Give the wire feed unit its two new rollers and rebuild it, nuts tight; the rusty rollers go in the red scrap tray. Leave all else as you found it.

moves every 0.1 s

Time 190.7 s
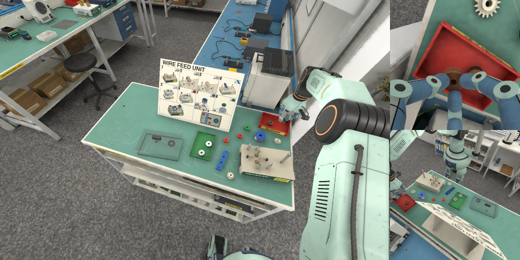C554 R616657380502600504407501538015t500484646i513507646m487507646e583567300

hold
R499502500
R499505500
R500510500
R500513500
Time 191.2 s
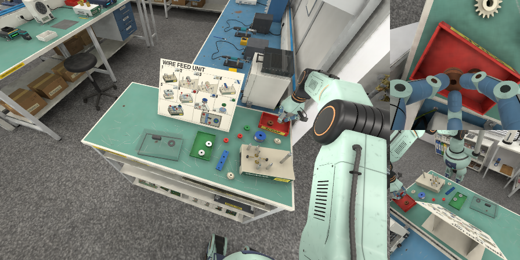C554 R615660380502600504407501538015t500484646i513507646m487507646e583568301

R500515500
R500516500
R500514500
R500511500
R500507500
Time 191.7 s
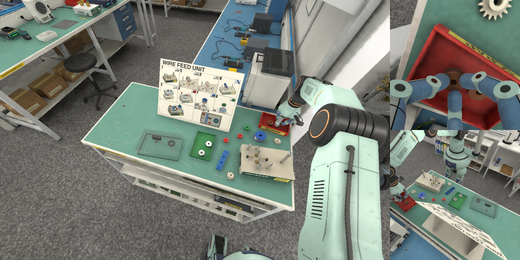C554 R615667380502600504407501538015t500484646i513507646m487507646e584572302

R500504500
Rt500505498i492496496m508496496
Rt500499500i500500499m500500499
Rt500495501i505503500m495503500
Ri506503500m494504500
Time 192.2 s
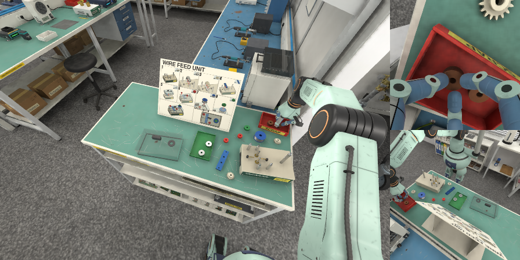C554 R615668380502600504407501538019t500481646i515508646m485508646e584573302

Rt500496501
hold
hold
hold
R500492500
R497483499
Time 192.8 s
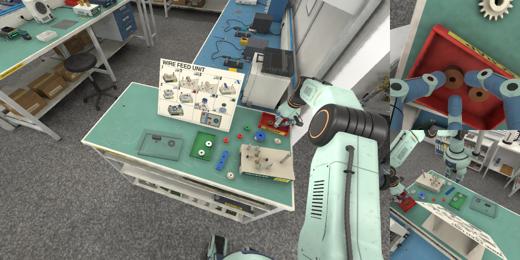C554 R615667380502600504407501538027t500479647i519511646m481511646e584572302

R485481495
R471484491500499500500t500499500
R459488488499498500500
R452492486499497500500
R450495485499497501500
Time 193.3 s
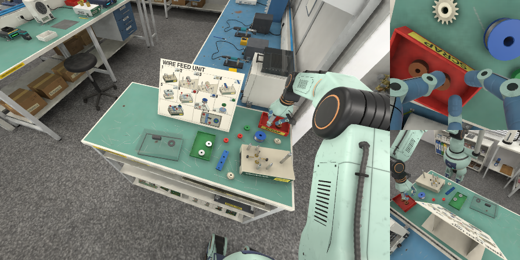C554 R598659375503600504406501535028t500478647i519511646m481511646e575556298

R449495484499497501500
R451496485499497501500
R450497485499497501500
R450498485499497501500
R450499485498497501500
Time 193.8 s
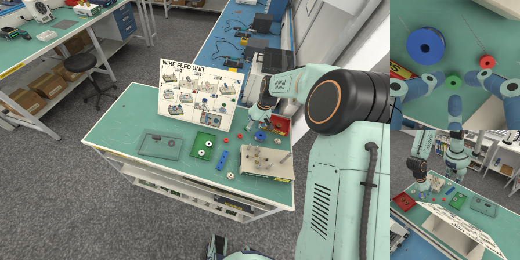C554 R571657366501600503405500530028t500478647i519511646m481511646e562544294

R449499484498497500500
R450499485499497500500
R451500485499497501500
R450501485499497501500
R450502485499497501500
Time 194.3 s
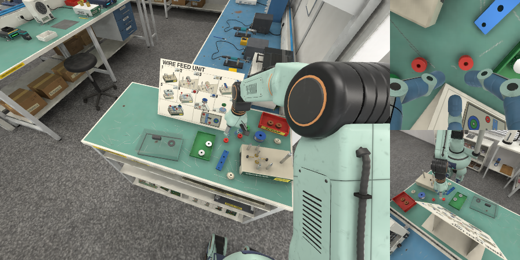C554 R543657358501600502403501524028t500478647i519511646m481511646e549539290

R450502485499497501500
R455503486499497501500
R462504489499497501500
R474504493499498501500
R486504496
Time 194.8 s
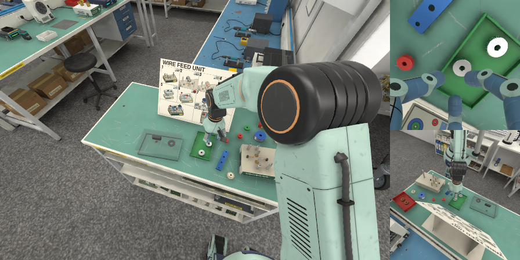C554 R521659352500600500402500519028t500478647i519511646m481511646e539538289

R494503498500499501500
R498502499
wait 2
R500500500
hold
R500501500
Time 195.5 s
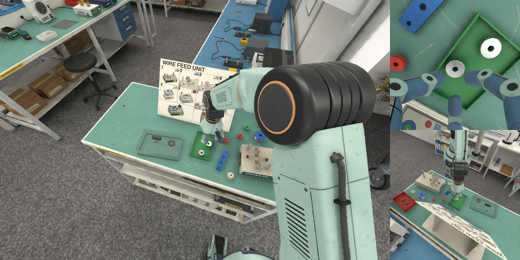C554 R519660351500600500402500518028t500478647i519511646m481511646e538538289

R500503499
R500507499
R500511499
R500514499
R500514500
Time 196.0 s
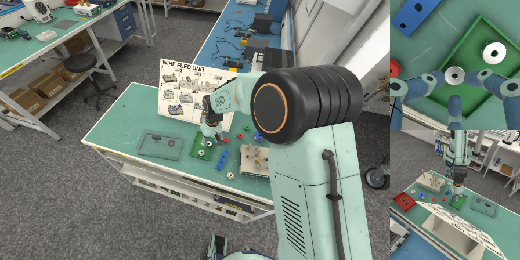C554 R519665351500600500402500518028t500478647i519511646m481511646e537541291

R500513500
R500510500
R500507500
R500504500
R500502500
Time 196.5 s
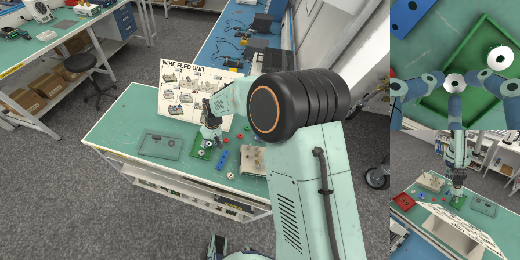C554 R519669351500600500402499518028t500478647i519511646m481511646e537543293

R500501500
Rt500505500i496498500m504498500
hold
Rt500505500m504498500
Rt500502499i498499499m502498499
Rt500506497i494496497m506496497
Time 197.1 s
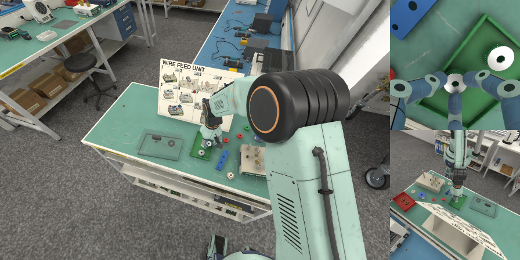C554 R519669351500600500402499518023t500481647i517510647m483510647e537543293

Rm507496496
Rt500506498i493496497m507496497
R500498500t500504499i493497497m507497497
R500494500t500504499i492496497m508496497
R500489500t500505498i491496496m509496496
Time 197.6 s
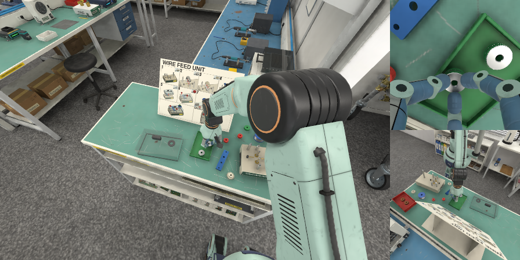C554 R519668351500600500402500518016t500485646i515508646m485508646e537543292

R500487500t500506497i490495495m510495495
R500490500t500507496i489495494m511494494
R500495500
hold
Rt500507497
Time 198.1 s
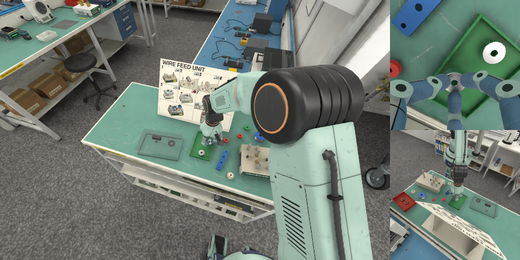C554 R519664351500600500402500518016t500485645i515508646m486508646e537540291

hold
hold
R501492499
R504482498
R511472496
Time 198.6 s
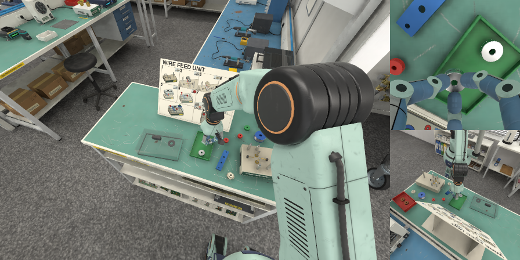C554 R520660350500600500402500518016t500485646i515507646m486508646e538538289

R519468493
R529467489
R536468486
R541472484
R544477483
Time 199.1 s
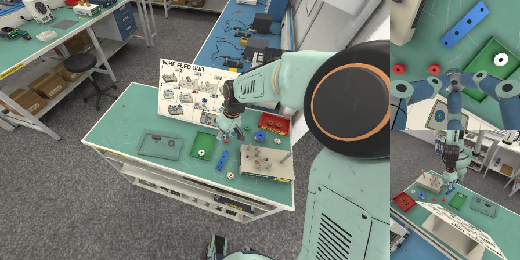C554 R536643344499600501402499518016t500485646i515507646m486508646e547525277

R547482482
R548486481
R547493481
R547499482
R541508485
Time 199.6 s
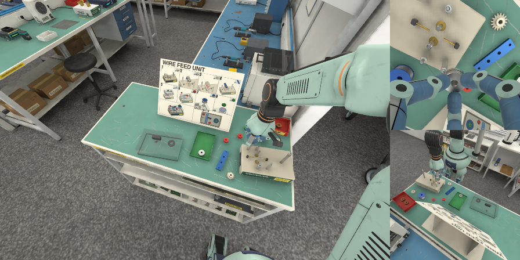C554 R562637334499600500402499518016t500485646i515507646m486508646e558518267

R532515488
R519516493
R507512497
R502507499
R500503500
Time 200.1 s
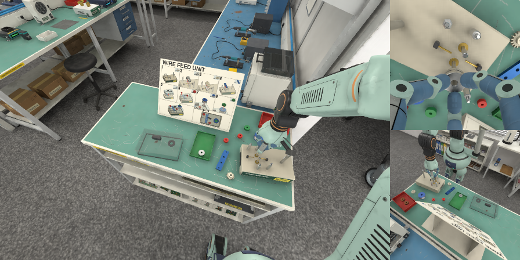C554 R571644330499600500402499518016t500485646i515507646m486508646e561520269

R500501500
hold
R500500500
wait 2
R500501500
R500502501
R500503501
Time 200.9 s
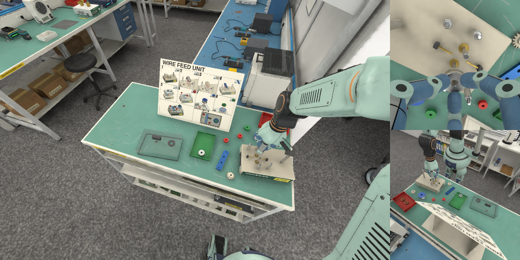C554 R571645330499600500402499518016t500485646i515507646m486508646e561520269

R500504500
R500505500
R500505500
R500504500
R500504500
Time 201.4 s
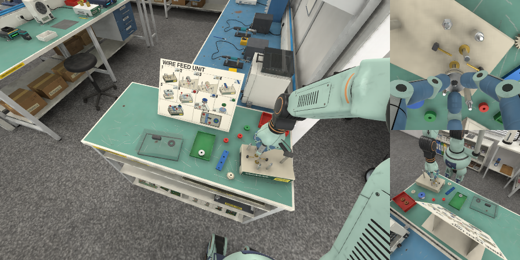C554 R571647330499600500402499518016t500485646i515507646m486508646e562521271

R500505500
R500506500
R500505500
R500505500
R500505500
